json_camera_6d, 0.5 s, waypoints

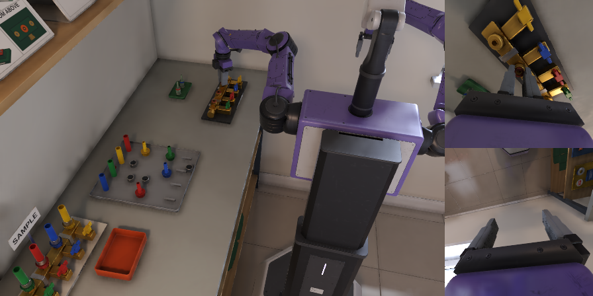R 586 -368 1501, 1 73 68, -97 -17 19, 94. L 2 -308 1748, 0 73 68, 45 61 -65, 20. Base. Camera 1046, -1 -73 -68
{"right": {"position": [0.586, -0.368, 1.501], "rotation": [-0.259, 0.658, -0.707, -0.966, -0.172, 0.193], "gripper": 0.094}, "left": {"position": [0.002, -0.308, 1.748], "rotation": [0.892, -0.307, 0.331, 0.451, 0.608, -0.653], "gripper": 0.020}, "base": [0.000, 0.000, 0.000]}

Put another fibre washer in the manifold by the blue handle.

{"right": {"position": [0.587, -0.367, 1.501], "rotation": [-0.259, 0.658, -0.707, -0.966, -0.172, 0.193], "gripper": 0.094}, "left": {"position": [0.002, -0.303, 1.752], "rotation": [0.893, -0.307, 0.329, 0.451, 0.612, -0.650], "gripper": 0.017}, "base": [0.001, 0.000, -0.001]}
